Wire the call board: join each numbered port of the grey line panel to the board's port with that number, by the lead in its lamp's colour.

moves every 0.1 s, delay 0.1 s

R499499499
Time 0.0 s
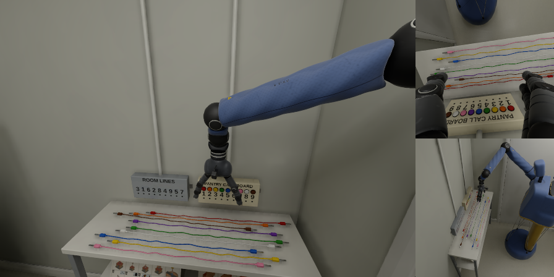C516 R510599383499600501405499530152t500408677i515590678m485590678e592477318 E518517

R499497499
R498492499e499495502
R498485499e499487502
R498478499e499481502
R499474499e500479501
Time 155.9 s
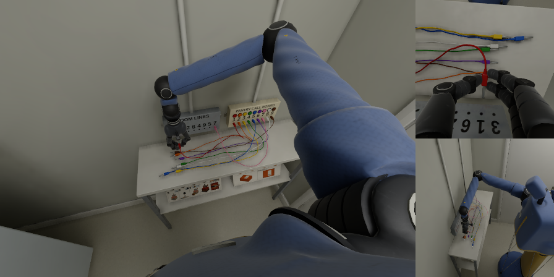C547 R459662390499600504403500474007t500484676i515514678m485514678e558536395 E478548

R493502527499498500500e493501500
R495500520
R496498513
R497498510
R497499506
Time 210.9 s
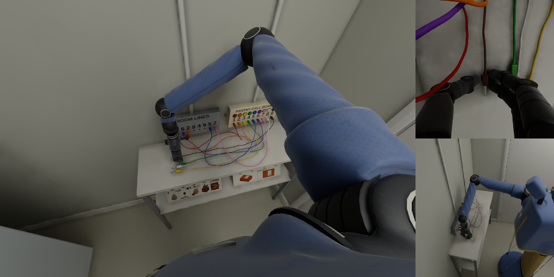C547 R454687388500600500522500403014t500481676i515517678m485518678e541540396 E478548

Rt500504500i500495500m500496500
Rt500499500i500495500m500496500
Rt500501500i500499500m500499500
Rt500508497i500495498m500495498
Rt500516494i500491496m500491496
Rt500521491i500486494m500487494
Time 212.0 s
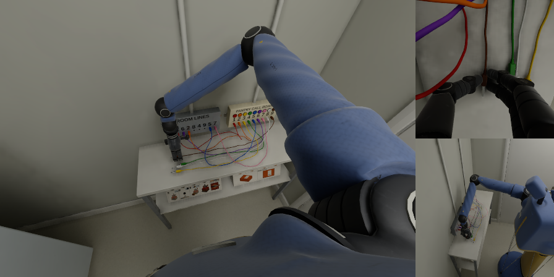C547 R454685388500600500522500403007t500484676i515513678m485514678e542539395 E478548

R507469497500506500500
R512467501501517500500
R517468503501525500500t500514494i500488495m500489496
R520468505501528500500t500513495i500490496m500490496e528488499
R521471505502529500500t500515494i500488495m500489496e526487498
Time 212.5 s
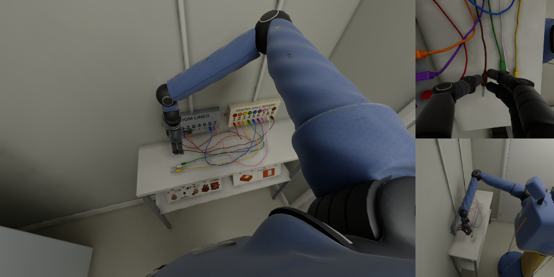C547 R460668388500600501496501400007t500484676i515513678m485514677e551529395 E478548

R522475505502529499500t500517493i500487495m500487495
R525481503501528499500t500519491i500485493m500486494
R528484504501528500500
R532490504502528500500
R534496503502528500500t500518492i500485494e532503496
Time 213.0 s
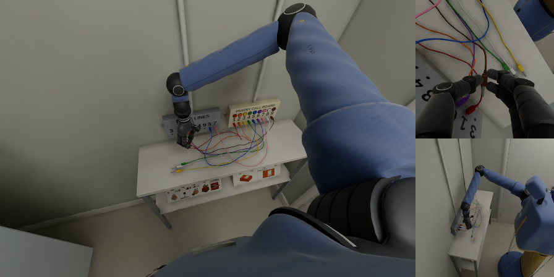C547 R474659391501600504447503415006t500484676i515513678m485514677e566525393 E478548

R535499502502528500500e531504495
R535501502502527499500e532506495
R536503503502527499500e533509494
R535503505501528500500e535506492
R531503505501525500500
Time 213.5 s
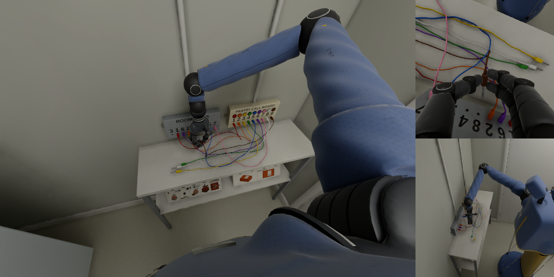C547 R492660393503600506412505452007t500484676i515513678m485514677e583527390 E478548

R524502506501519499500
R514501505501512499500
Rt500516493i500487494m500488495
R500499499t500512495i500489496m500491496
R499498498501500500500
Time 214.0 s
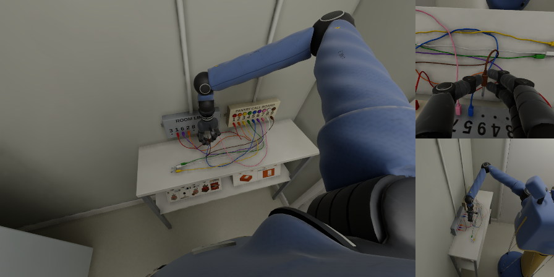C547 R501661396505600506403506475007t500484676i515513678m485514677e593529388 E478548

hold
hold
R497499507
R494500517500499500500
R491500526500498501500e494500502
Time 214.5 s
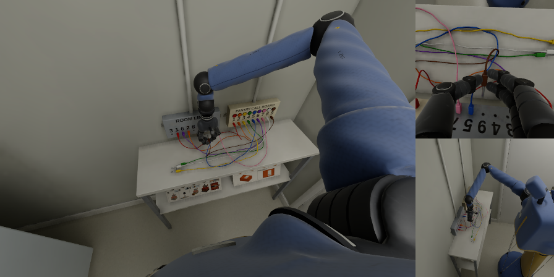C547 R501660398504600507403506475007t500484676i515514678m485514677e593529388 E478548

R490500529500498501500
R492499525t500513494i500488495m500490496
R494499518500499500500t500515493i500487494m500488495
R496499513t500512495i500489496m500490497
R496499509
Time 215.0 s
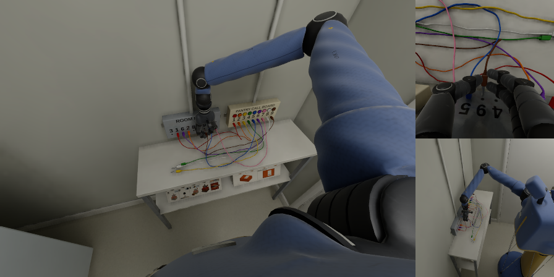C547 R497661411504600506404505473007t500484676i515513678m485514677e589529389 E478548

R497498506
R498498504i500489495m500490496
hold
hold
hold
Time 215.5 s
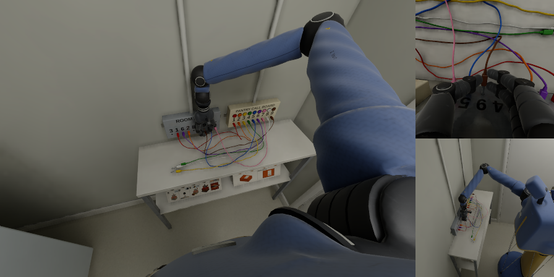C547 R496662414504600506404505473007t500484676i515514678m485514678e587529390 E478548

hold
hold
R500498499
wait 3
R498497503
R497496507
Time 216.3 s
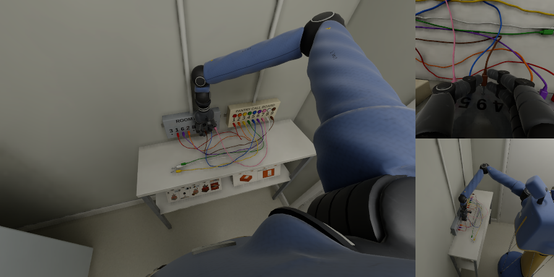C547 R496661414503600506404505473007t500484676i515513678m485514678e587529390 E478548

R497496510
R497496510t500513495m500489496
R497497507t500515493i500487495m500487494
Rt500517492i500486494m500486493
Rt500518492i500485494m500485493
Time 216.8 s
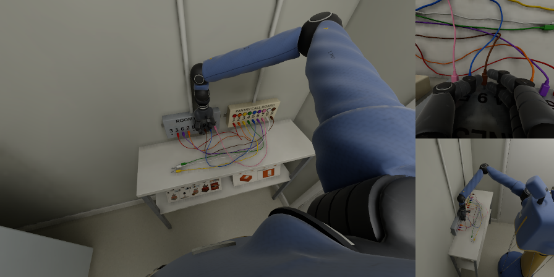C547 R496661418504600505404505473007t500484676i515513677m485514678e586529390 E478548

hold
Rt500514494i500489496m500489495
Rt500505499i500496499m500496499
Rt500499500i500501500m500501500
Rt500498500i500502500m500502500
Rt500497499i500503499m500503499
Rm500503500
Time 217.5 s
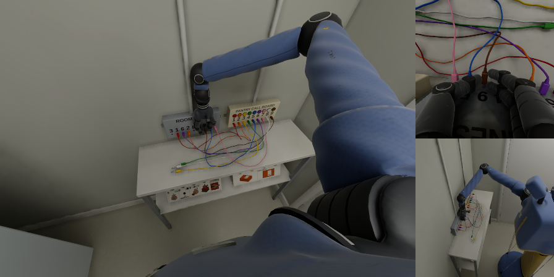C547 R495661419504600506404505473010t500483676i515516678m485515678e586529390 E478548

Rt500497500m500504500
hold
R498497499t500496501m500504500
R499493496m500505501
R501489491t500496501e505494498
R508489483502501500500e511494496
